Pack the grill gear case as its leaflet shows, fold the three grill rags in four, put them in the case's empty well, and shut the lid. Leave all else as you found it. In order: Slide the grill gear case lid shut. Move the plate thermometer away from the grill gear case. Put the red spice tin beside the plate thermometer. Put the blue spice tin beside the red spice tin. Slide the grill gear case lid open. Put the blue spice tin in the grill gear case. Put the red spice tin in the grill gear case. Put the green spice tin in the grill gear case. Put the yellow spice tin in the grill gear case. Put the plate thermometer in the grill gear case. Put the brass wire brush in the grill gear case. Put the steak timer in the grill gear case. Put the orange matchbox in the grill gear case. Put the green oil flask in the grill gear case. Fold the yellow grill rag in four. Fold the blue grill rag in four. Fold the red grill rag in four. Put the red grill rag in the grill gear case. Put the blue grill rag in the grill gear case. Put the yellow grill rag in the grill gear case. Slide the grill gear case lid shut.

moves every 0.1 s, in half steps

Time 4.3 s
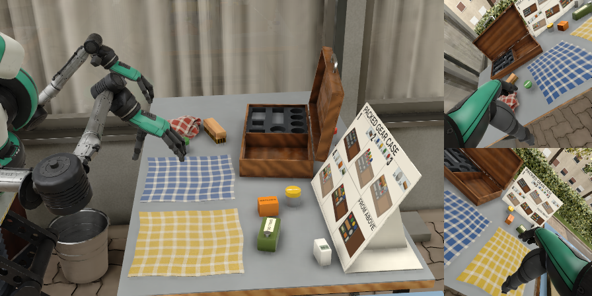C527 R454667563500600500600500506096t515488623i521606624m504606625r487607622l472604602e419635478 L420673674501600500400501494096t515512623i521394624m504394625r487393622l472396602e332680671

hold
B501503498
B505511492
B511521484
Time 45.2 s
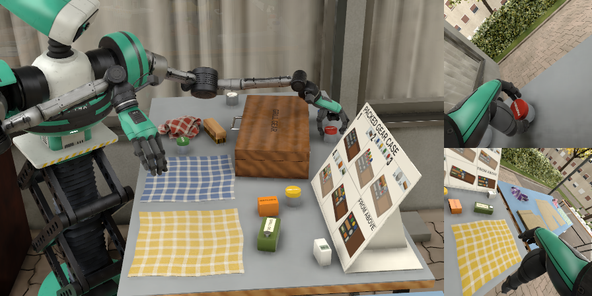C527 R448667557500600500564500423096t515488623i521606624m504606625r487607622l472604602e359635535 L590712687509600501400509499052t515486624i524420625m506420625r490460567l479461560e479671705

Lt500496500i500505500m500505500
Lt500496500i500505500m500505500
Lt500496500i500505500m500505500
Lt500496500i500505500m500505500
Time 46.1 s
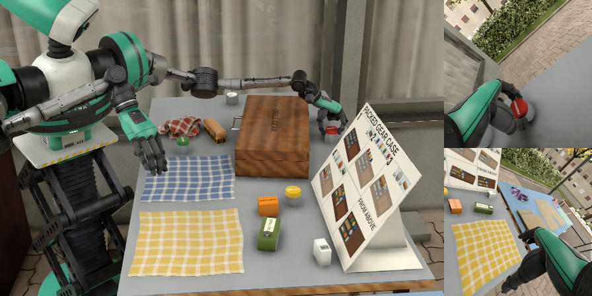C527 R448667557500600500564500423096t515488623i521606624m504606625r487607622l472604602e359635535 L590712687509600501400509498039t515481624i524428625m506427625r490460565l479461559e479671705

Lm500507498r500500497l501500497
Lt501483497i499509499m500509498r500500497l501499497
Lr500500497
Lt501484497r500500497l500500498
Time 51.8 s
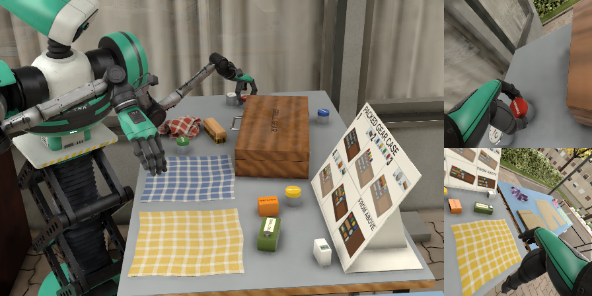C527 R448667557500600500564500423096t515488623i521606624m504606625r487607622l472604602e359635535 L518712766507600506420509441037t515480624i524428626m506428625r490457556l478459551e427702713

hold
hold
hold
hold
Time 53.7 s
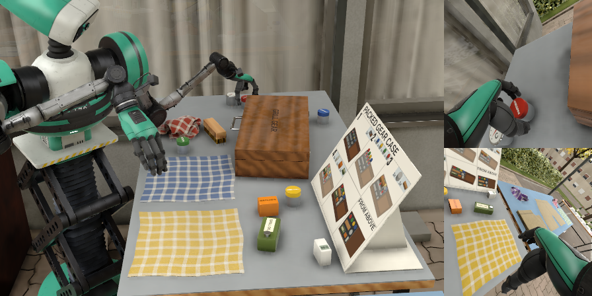C527 R448667557500600500564500423096t515488623i521606624m504606625r487607622l472604602e359635535 L518712766507600506420509441060t515491624i524416626m506416625r490459565l478461559e427701713

L500486500r500501501
L500470500
L502454501498500499500r500501501l500500501
L503450499
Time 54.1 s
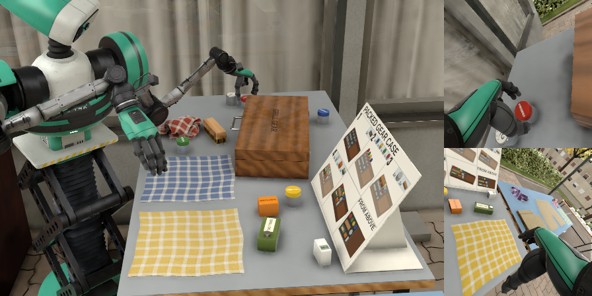C527 R448667557500600500564500423096t515488623i521606624m504606625r487607622l472604602e359635535 L518706766507600505420509441060t515491624i524416626m506416625r490460566l478461559e429700715

L515448495500502500500
L529450490500506500500
L552454481499510502500
L567460475499510502500
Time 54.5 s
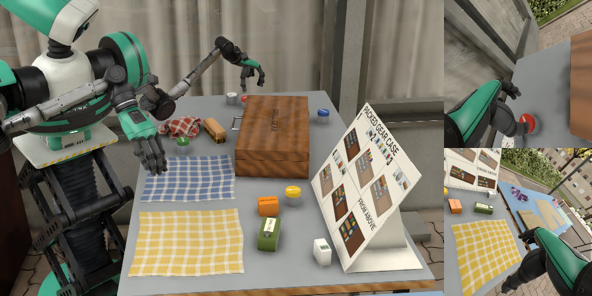C527 R448667557500600500564500423096t515488623i521606624m504606625r487607622l472604602e359635535 L526696763507600504417508445060t515491624i524416626m506416625r490460566l478461560e436696719

L572464471500510500500
L571470471501512498500
L569474468501512498500
L567478467501512498500
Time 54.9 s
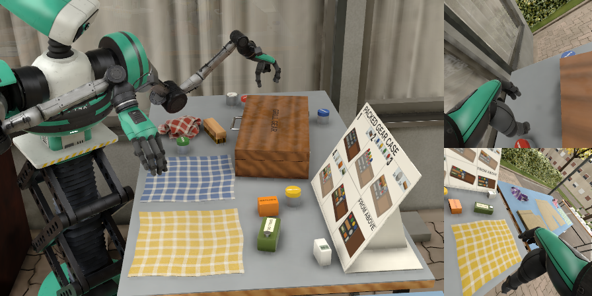C527 R448667557500600500564500423096t515488623i521606624m504606625r487607622l472604602e359635535 L540690757507600504413508451060t515491624i524416626m506416625r490460566l478461560e447690721

L568484465501510498500
L568488461501510498500
L569492457501512498500
L570496455501512498500
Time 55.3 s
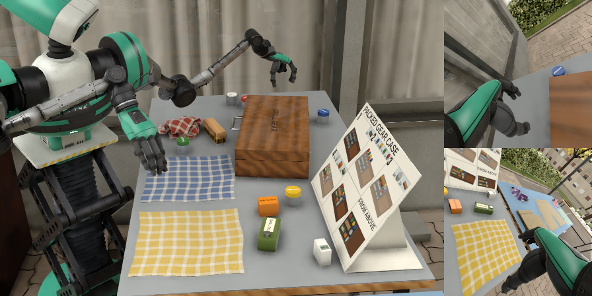C527 R448667557500600500564500423096t515488623i521606624m504606625r487607622l472604602e359635535 L555688749508600504409509459060t515491624i524416626m506416625r490460566l478461560e456684721

L575498453499512497500
L581498449499512497500e544460495
L584498446501514498500
L585500444501514498500
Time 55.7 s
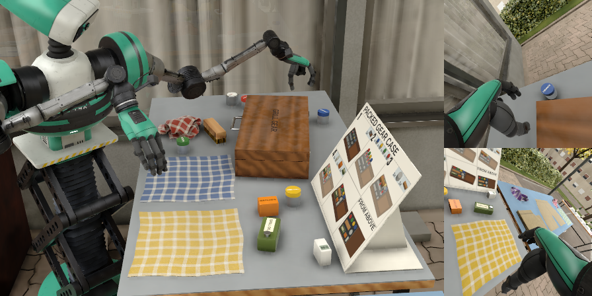C527 R448667557500600500564500423096t515488623i521606624m504606625r487607622l472604602e359635535 L571688738508600503406509467060t515491624i524416626m506416625r490460566l478461560e465676719

L579502446499514497500
L570508453499512497500
L557522461
L543538469501504496500
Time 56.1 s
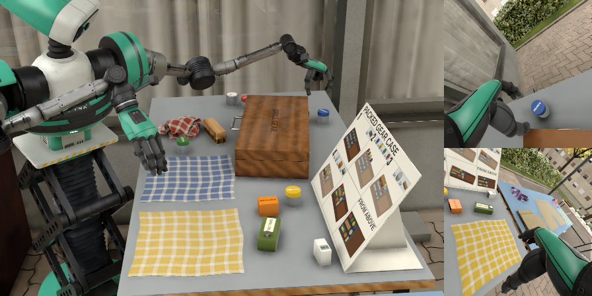C527 R448667557500600500564500423096t515488623i521606624m504606625r487607622l472604602e359635535 L585691729509600502404509473060t515491624i524416626m506416625r490460566l478461560e475666716

L530548477
L521552482499502497500
L513544488
L508530490
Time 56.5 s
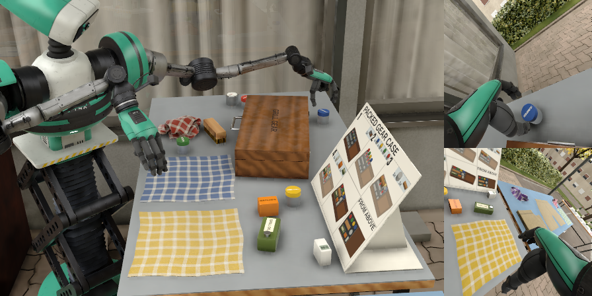C527 R448667557500600500564500423096t515488623i521606624m504606625r487607622l472604602e359635535 L589700726510599502404510475060t515491624i524416626m506416625r490460566l478461560e477666712

L504514495
hold
hold
hold
L500500500
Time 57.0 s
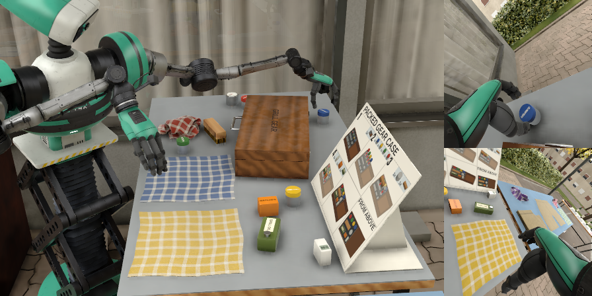C527 R448667557500600500564500423096t515488623i521606624m504606625r487607622l472604602e359635535 L589701726510599502404510475060t515491624i524416626m506416625r490460566l478461560e477666712

L500506500
L500510500
L498512499
L498510499
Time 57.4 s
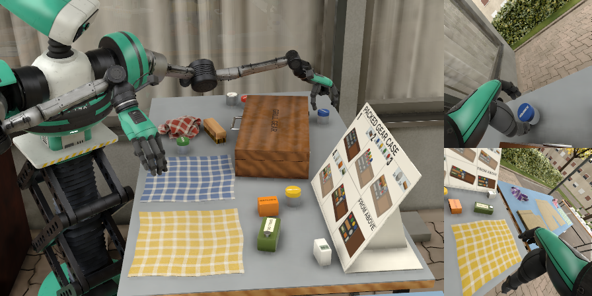C527 R448667557500600500564500423096t515488623i521606624m504606625r487607622l472604602e359635535 L589703725510599502404510475060t515491624i524416626m506416625r490460566l478461560e477667712

L500512500
L500512500
L500512500
L500510500
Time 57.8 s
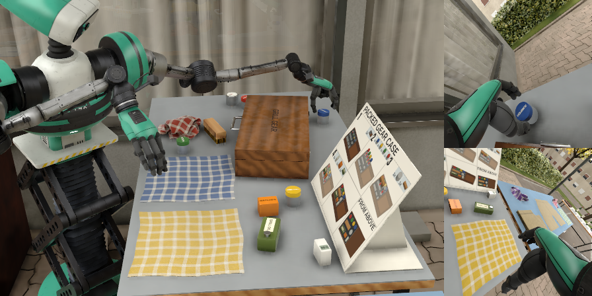C527 R448667557500600500564500423096t515488623i521606624m504606625r487607622l472604602e359635535 L589706725510599502404510475060t515491624i524416626m506416625r490460566l478461560e477667711

L498512499
L498512499
L500512500
L500510500
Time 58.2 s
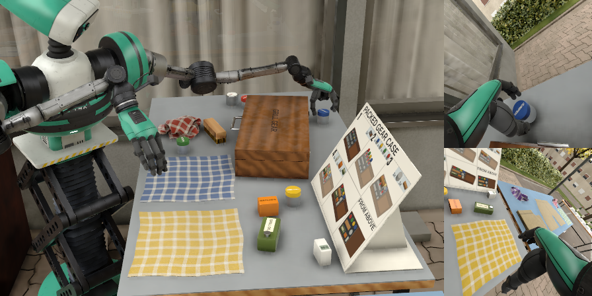C527 R448667557500600500564500423096t515488623i521606624m504606625r487607622l472604602e359635535 L589708725510599502404510475060t515491624i524416626m506416625r490460566l478461560e477668711

L500510500
L500512500
L500512500502500501500
L498510499
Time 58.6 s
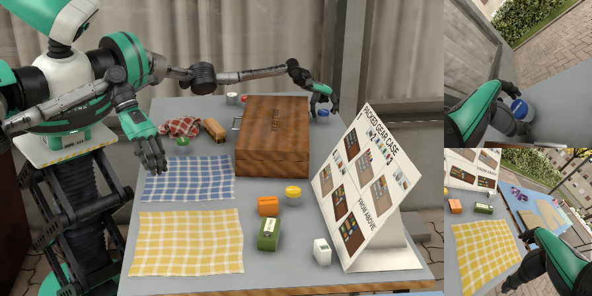C527 R448667557500600500564500423096t515488623i521606624m504606625r487607622l472604602e359635535 L589711725510599503404510475060t515491624i524416626m506416625r490460566l478461560e477669710

L498506499
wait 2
Lm500501500
Lt500495500i500504500m500505500
hold
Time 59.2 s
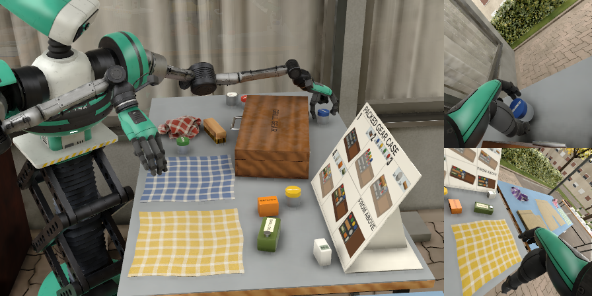C527 R448667557500600500564500423096t515488623i521606624m504606625r487607622l472604602e359635535 L589711725510599503404510475059t515490624i524416626m506417626r490460566l478461560e477669710

Lt500495500i500505500m500505500
Lt500496500i500505500m500505500
Lt500496500i500505500m500505500
Lt500496500i500505500m500505500
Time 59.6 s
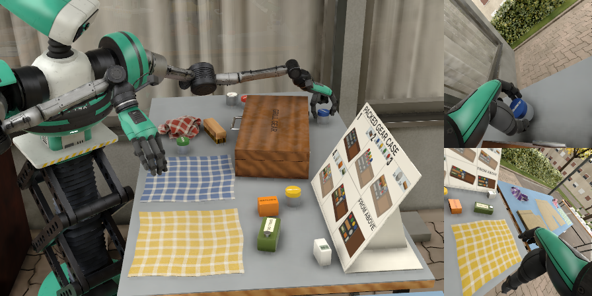C527 R448667557500600500564500423096t515488623i521606624m504606625r487607622l472604602e359635535 L589711725510599503404510475046t515484625i524423626m506424626r490460566l478461560e477669710

Lt500496500i500506500m500505500
Lt500496500i500506500m500506500
Lt500501500i500506500m500501500
Li500506500
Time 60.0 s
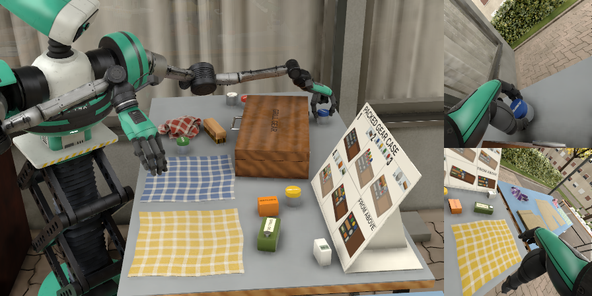C527 R448667557500600500564500423096t515488623i521606624m504606625r487607622l472604602e359635535 L589711725510599503404510475040t515482625i524429626m506427626r490460566l478461560e477669710

Lt500496499i499502499m500503499
Lt501487498i499504499m500506498r500500498l501500498
Lm500506498r500500497
Lt500489499l501499497
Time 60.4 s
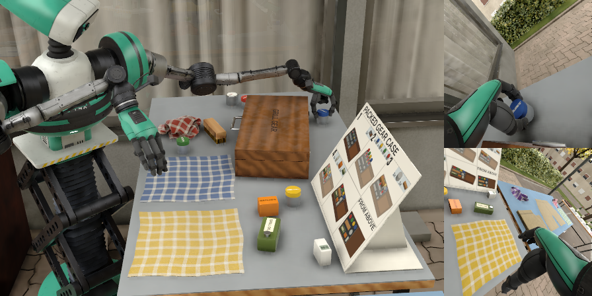C527 R448667557500600500564500423096t515488623i521606624m504606625r487607622l472604602e359635535 L589712725510599503404510475038t516482624i524430626m507428625r490460564l479461558e477669710

L500498500t500489499i499505499r500500497l501500497
Lt500487498i499506498m500507498r500500497
Ll500500498
Lr500500497l500500498
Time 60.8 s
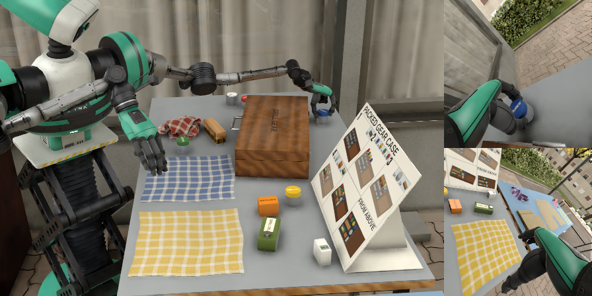C527 R448667557500600500564500423096t515488623i521606624m504606625r487607622l472604602e359635535 L589711725510599503404510475037t515481625i523431625m507428625r490460561l479460555e477669710

Li500505499l500500498
L499488502
L499474502r500499498l500499498
L499454504
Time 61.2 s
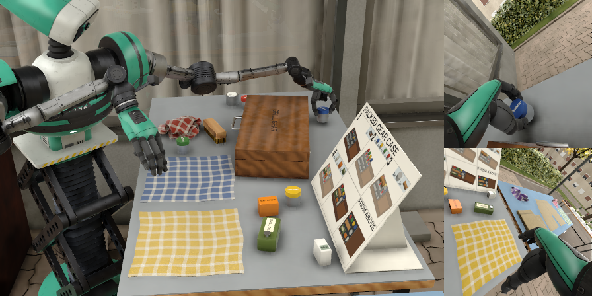C527 R448667557500600500564500423096t515488623i521606624m504606625r487607622l472604602e359635535 L589708726510599503404510475037t515481625i524430625m507428625r490460558l479460553e477669711

L499440504
L496430511m499507498r500499499l500499499
L489430519
L479430533t501485497i499506499m499508498r499499499l500499499
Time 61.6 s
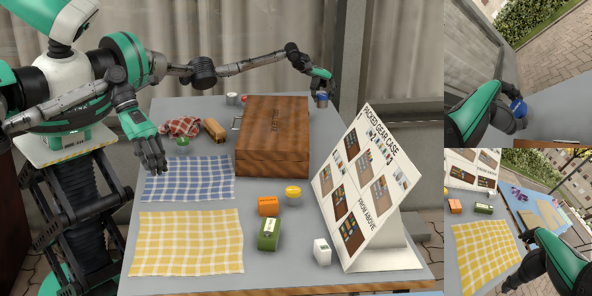C527 R448667557500600500564501423096t515488623i521606624m504606625r487607622l472604602e359635535 L588695728510599503404510475037t515481625i524430625m506428625r490459557l478459552e477665713

L470434542t502483497i499507499r499499499
L459444549t502482496i499508498m500509497
L448458549500498500500m500510497r500498499
L436476547500496500500
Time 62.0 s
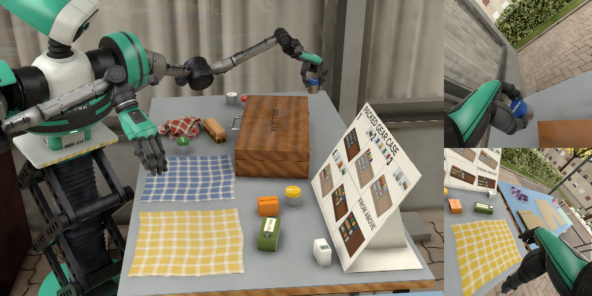C527 R448667557500600500564501423096t515488623i521606624m504606625r487607622l472604602e359635535 L579684738511599503404511474037t516481624i524431625m506428625r490457556l478458551e473667717

L428492544500492500500e456546520
L418504544499492502500
L408510547499490502500
L406510546501490503500
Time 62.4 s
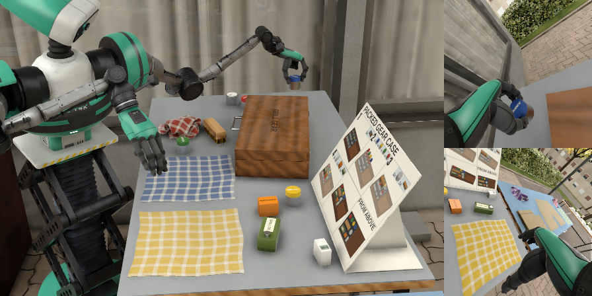C527 R448667557500600500564501423096t515488623i521606624m504606625r487607622l472604602e359635535 L562685748511599503406511468037t516481624i524431625m506428625r490457556l478458551e463677721

L409512545501490503500
L415518539499492502500
L421528530499494502500
L431542519499496502500
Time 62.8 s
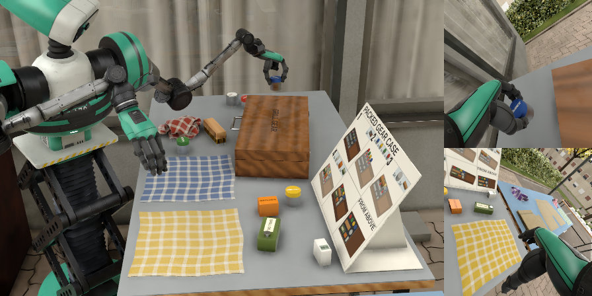C527 R448667557500600500564500423096t515488623i521606624m504606625r487607622l472604602e359635535 L545689755511599504408511463037t516481624i524431625m506428625r490457556l478458551e451687721

L441556510
L454562502499498502500
L468558499
L482552498t500482496
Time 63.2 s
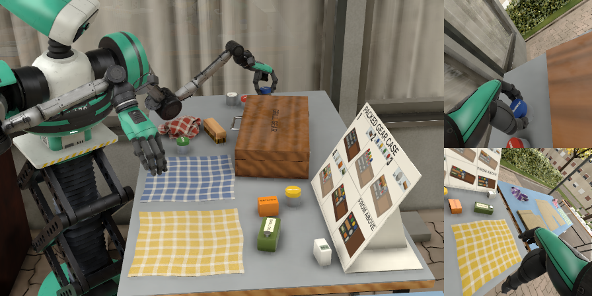C527 R448667557500600500564500423096t515488623i521606624m504606625r487607622l472604602e359635535 L536701756510599504408511462037t516481624i524431625m506428625r490457556l478458551e442695717

L492550499t499488498i499505499m500507498
L498542499
L498536499
L498522499t501487498
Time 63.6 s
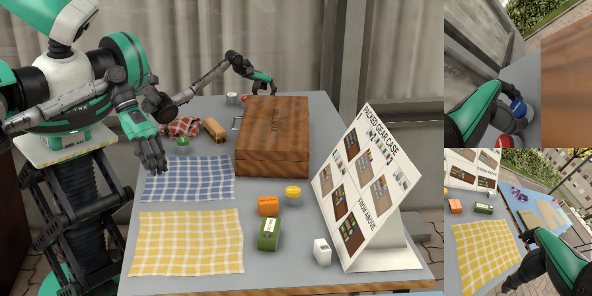C527 R448667557500600500564500423096t515488623i521606624m504606625r487607622l472604602e359635535 L536709756510599504408510462037t515481624i524431625m506428625r490457556l478458551e438698715

L500510500
hold
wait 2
L498502499
L498506499
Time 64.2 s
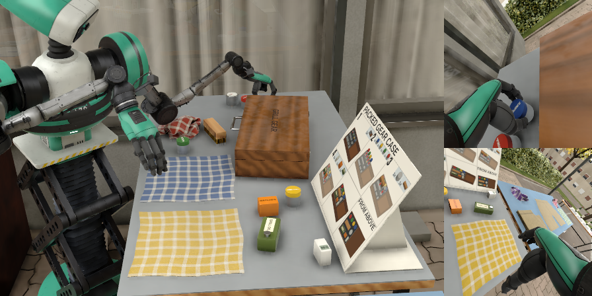C527 R448667557500600500564500423096t515488623i521606624m504606625r487607622l472604602e359635535 L536710756510599504408510462037t515481624i524431625m506428625r490457556l478458551e438698715

L498510499
L500510500
L500510500
L500510500
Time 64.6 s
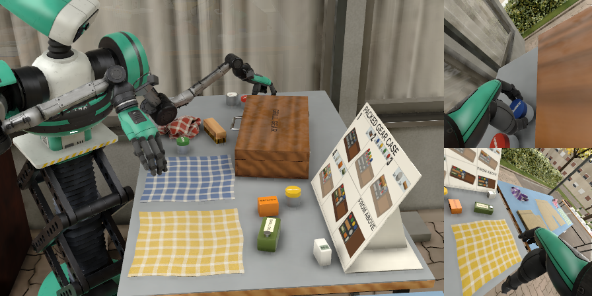C527 R448667557500600500564500423096t515488623i521606624m504606625r487607622l472604602e359635535 L536712756510599504408511462037t515481624i524431625m506428625r490457556l478458551e437699714

L500498500t501486497i499506499
L500498500t501484497m500508498
hold
Lt501485497
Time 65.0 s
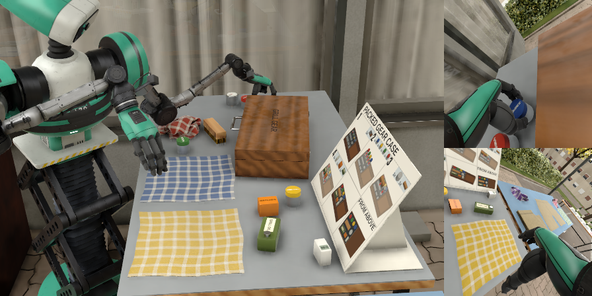C527 R448667557500600500564500423096t515488623i521606624m504606625r487607622l472604602e359635535 L536712756510599504408510462037t515481624i524431625m506428625r490457556l478458551e437699714

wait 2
Lt500487498i499506499m500507498
Lt500495499i500502499m500503499
Lt500501500i500499500m500499500
Lt500501500
Lt500501500i500498500m500498500
Lt500502500i500497500m500498500
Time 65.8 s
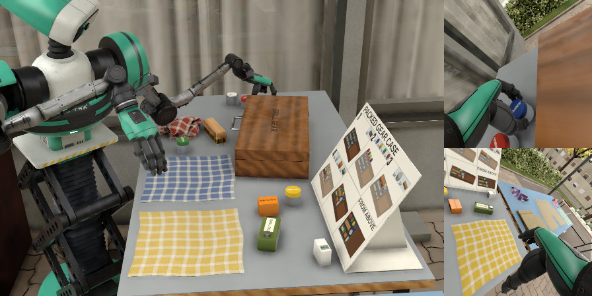C527 R448667557500600500564500423096t515488623i521606624m504606625r487607622l472604602e359635535 L536712755510599504408510462041t515483624i524429625m506426626r490457556l478458551e437699714

Lt500504500i500495500m500495500
Lt500509500i500489500m500491500r500500503l500500503
Lt500506500r500502506l501502505
Lt500503500r500504505l500501503
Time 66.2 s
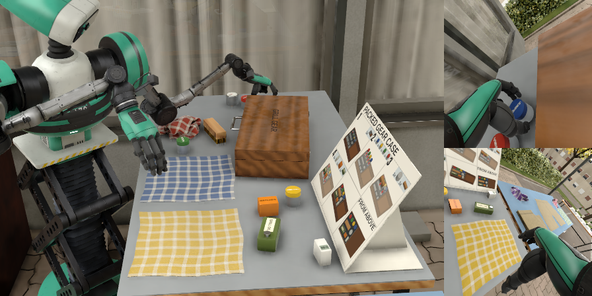C527 R448667557500600500564500423096t515488623i521606624m504606625r487607622l472604602e359635535 L536712755510599504408510462058t515490624i524418625m506417626r490458560l478459555e437699714

Lr500502505l501502505
Lr500499503
Lr500499503l501501504
Lr500500502l500500502
Ll500500501
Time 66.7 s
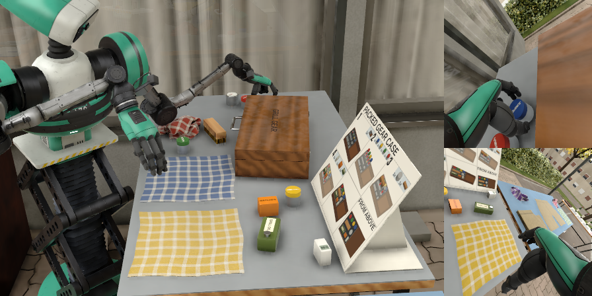C527 R448667557500600500564500423096t515488623i521606624m504606625r487607622l472604602e359635535 L536712755510599504408510462058t515490624i524417625m506417626r490459565l479461559e437699714

Lr500501501
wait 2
L500488500
L500474500
L500458500
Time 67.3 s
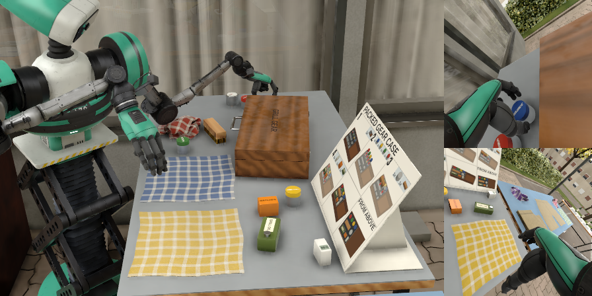C527 R448667557500600500564500423096t515488623i521606624m504606625r487607622l472604602e359635535 L536708755510599504408511462058t515490624i524417625m506417626r490460566l479461559e438698715

L498448499
L497442497
L498440495
L491438488
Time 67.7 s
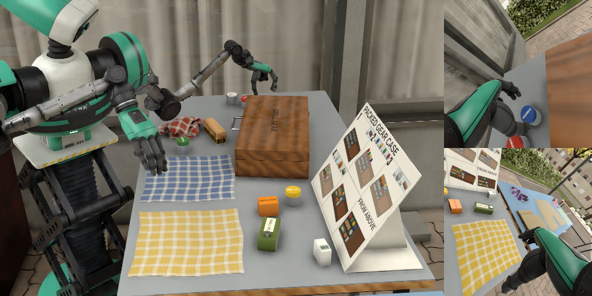C527 R448667557500600500564500423096t515488623i521606624m504606625r487607622l472604602e359635535 L535697755510599504408511462058t515490624i524417625m506417626r490460566l479461559e441696717

L483434481t500499500m500501500
L478436468501504498500
L473442456501506498500t500498500i500502500m500502500
L470458442501512498500t500496500i499502500
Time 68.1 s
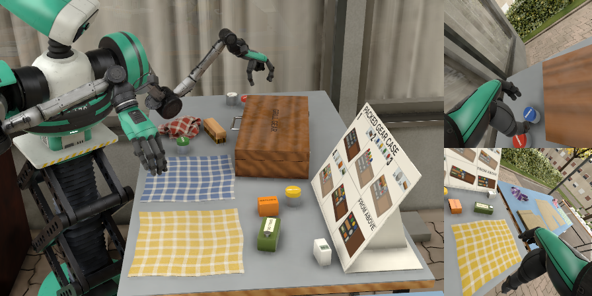C527 R448667557500600500564500423096t515488623i521606624m504606625r487607622l472604602e359635535 L530684747511599504407512464056t515489624i524418625m506418626r490460566l479461559e442694718

L469472433501516496500t500499500
L467484422500520496500t500499500i500501500m500501500
L463490414500524496500t500494499i500504500m500504499r500500499l500500499
L463492410500526494500t500497500m500504500r500500501l501500500
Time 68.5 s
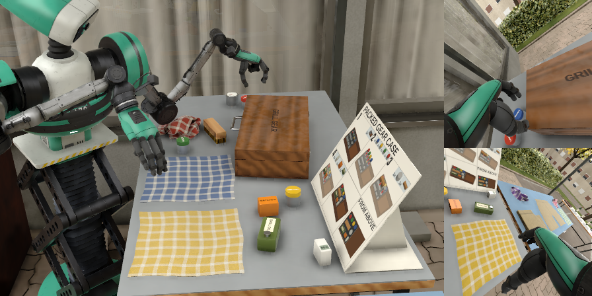C527 R448667557500600500564500423096t515488623i521606624m504606625r487607622l472604602e359635535 L524681731516599504404516479049t515485624i524421625m506421625r490460565l478461559e438698715

L464492412500524494500t500497500i500502500m500502500r500500501
L467494422500520496500i500501500r500500501l500500501
L474496433500518496500m500501500
L482496451501514498500t500494500i500503500m500503500r500500499l500500499
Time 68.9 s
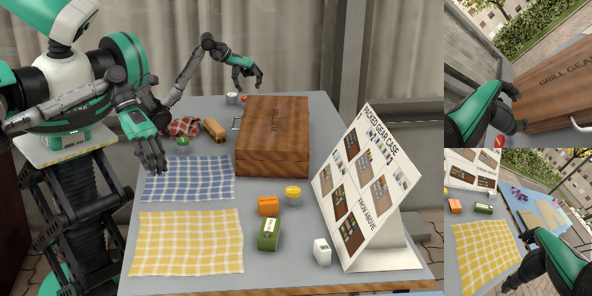C527 R448667557500600500564500423096t515488623i521606624m504606625r487607622l472604602e359635535 L518680716521598502402521492046t515483624i524423625m506422625r490460566l479461560e433702710

L487496465501510498500t500497500i500503500m500504500r499500500l501500500
L492500482498506499500t500495500i500503500r500500499l500500499
Lt500501500i500501500m500501500r500500501l500500501
Lt500501500
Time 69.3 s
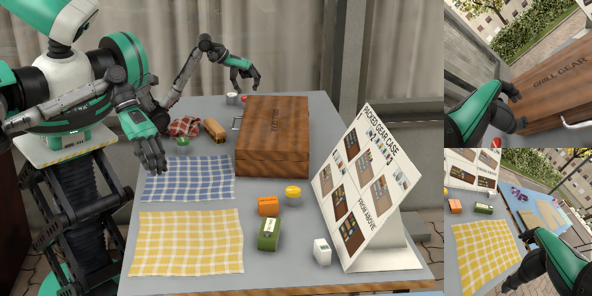C527 R448667557500600500564500423096t515488623i521606624m504606625r487607622l472604602e359635535 L516680713521598501402521495039t515480624i524426625m506426625r490460566l479461559e431703709

hold
L500498500
L501498498
L503498497 B500500502
L503500497500502500500 B501499503
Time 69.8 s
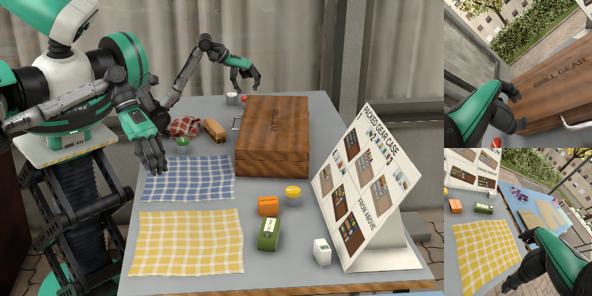C527 R448667557500600500564500423096t515488623i521606624m504606625r487607622l472604602e359635535 L516679713521598501402521495041t515481624i524426625m506425625r490460567l479461560e432703709

L504500495 B502498505
L505500491500502500500 B502498506
L507498488502504501500 B502498507
L509500488500504500500 B502498509
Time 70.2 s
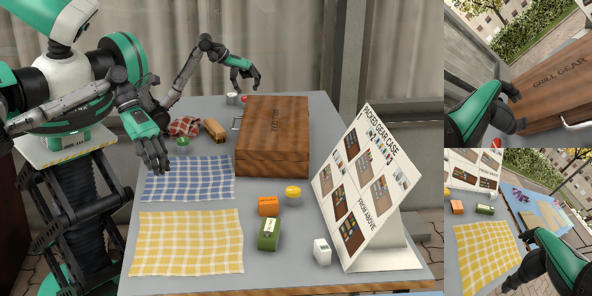C527 R450667557500600500565500424096t515488623i521606624m504606625r487607622l472604602e361635534 L516679712521598502402521496041t515481624i524426625m506425625r490460567l479461560e431703709

L510500489500504500500 B503497511
L511500487500504500500 B503497512
L513500483500506500500 B504496512
L514500480500506500500 B504496514
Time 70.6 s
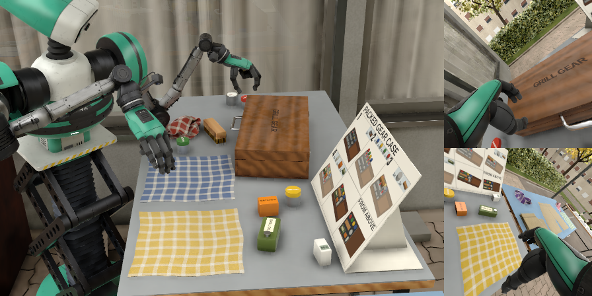C527 R453667558500600500568500426096t515488623i521606624m504606625r487607622l472604602e364635532 L517680712521598501402521496041t515481624i524426625m506425625r490460567l479461560e431703710

L514498480500506500500 B505496515
L514498480500506500500 B505496517
L516500478500508500500 B505495518
L517500476500508500500 B505494519
